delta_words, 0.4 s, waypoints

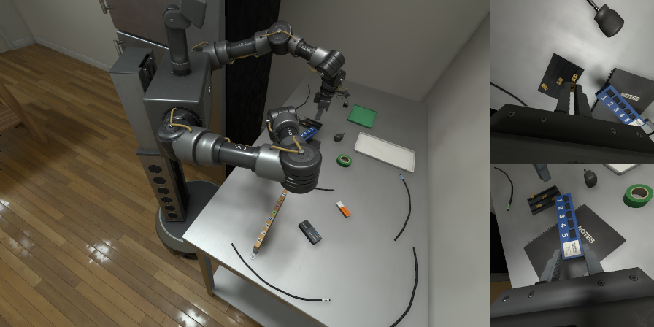R 261 677 723, 53 71 46, 66 0 -75, 39. L 397 660 889, 0 100 0, -29 0 -96, 9. Base. Camera 1639, 5 76 65, 100 -6 0

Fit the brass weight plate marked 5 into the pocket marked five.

R up 1 ccw 1 close 10 L left 46 up 9 near 64 ccw 34 close 2 B500500500
